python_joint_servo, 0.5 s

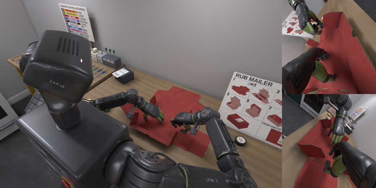R joints 49 43 -57 91 97 -63 -56, 466 -128 53, 2 13 -99, 7 99 13, 10, tips 18 29 107, 18 65 108, 6 44 74, -10 40 66, -21 39 59. L joints 35 26 -49 101 46 -66 -24, 468 37 17, 20 7 -98, -32 95 0, 68, tips 15 -7 124, 19 -93 124, 4 -87 125, -12 -88 122, -28 -90 109. Torso joints 427. Base. Camera -102 -349 797, 60 49 -64, 59 -80 -6
right.servo_j([0.849, 0.756, -0.996, 1.580, 1.689, -1.101, -0.980])
right.gripper.move(0.010)
right.move_thumb(0.018, 0.029, 0.107)
right.move_index(0.018, 0.065, 0.108)
right.move_middle(0.006, 0.044, 0.074)
right.move_ring(-0.010, 0.040, 0.066)
right.move_little(-0.021, 0.039, 0.059)
left.servo_j([0.606, 0.448, -0.857, 1.770, 0.807, -1.147, -0.426])
left.gripper.move(0.068)
left.move_thumb(0.015, -0.007, 0.124)
left.move_index(0.019, -0.093, 0.124)
left.move_middle(0.004, -0.087, 0.125)
left.move_ring(-0.012, -0.088, 0.122)
left.move_little(-0.028, -0.090, 0.109)
torso.move(0.427)
base.move(0.000, 0.000, 0.000)

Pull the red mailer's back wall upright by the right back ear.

right.servo_j([1.015, 0.672, -0.983, 1.410, 1.732, -1.207, -1.015])
right.move_thumb(0.017, 0.029, 0.106)
right.move_middle(0.006, 0.043, 0.074)
left.servo_j([0.606, 0.444, -0.871, 1.750, 0.799, -1.158, -0.429])
left.gripper.move(0.067)
left.move_index(0.021, -0.090, 0.126)
torso.move(0.426)
